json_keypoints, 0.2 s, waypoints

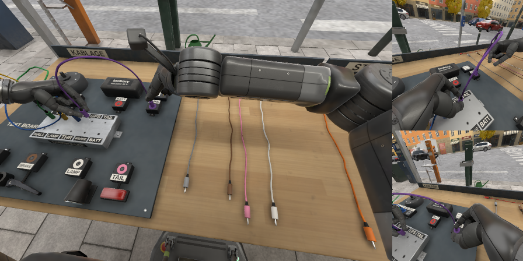R 456 188 130, -6 67 -74, 100 9 0, 3, tips 15 34 125, 16 59 125, 6 44 74, -10 40 66, -22 39 60. L 406 392 92, -16 -65 -75, -97 25 -1, 1, tips 14 -36 124, 16 -59 126, 6 -45 65, -10 -42 59, -22 -40 53. Base. Camera 149 13 418, 56 9 -82, 12 -99 -2
{"right": {"points": [462.8, 107.9, 219.0, 444.7, 187.1, 130.0, 467.2, 189.1, 130.0], "thumb": [14.6, 34.0, 124.7], "index": [15.6, 59.3, 125.4], "middle": [6.5, 43.8, 74.1], "ring": [-10.2, 40.0, 66.2], "little": [-21.7, 38.7, 59.7]}, "left": {"points": [424.7, 469.8, 181.5, 395.6, 395.0, 91.7, 415.9, 389.8, 91.9], "thumb": [14.2, -35.7, 124.2], "index": [16.2, -58.7, 126.5], "middle": [6.0, -44.7, 65.1], "ring": [-9.9, -41.7, 58.7], "little": [-21.7, -40.4, 53.3]}, "base": [0.0, 0.0, 0.000]}

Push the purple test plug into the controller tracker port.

{"right": {"points": [462.8, 107.9, 219.0, 444.6, 187.2, 130.1, 467.2, 189.1, 130.1], "thumb": [14.6, 33.8, 124.8], "index": [15.5, 59.8, 125.8], "middle": [6.4, 44.0, 74.2], "ring": [-10.4, 40.2, 66.2], "little": [-21.1, 38.8, 59.8]}, "left": {"points": [424.7, 470.3, 174.1, 396.1, 395.3, 84.4, 415.4, 390.3, 84.6], "thumb": [15.4, -43.1, 122.1], "index": [17.1, -51.3, 124.3], "middle": [5.9, -44.7, 65.3], "little": [-21.4, -40.4, 53.4]}}
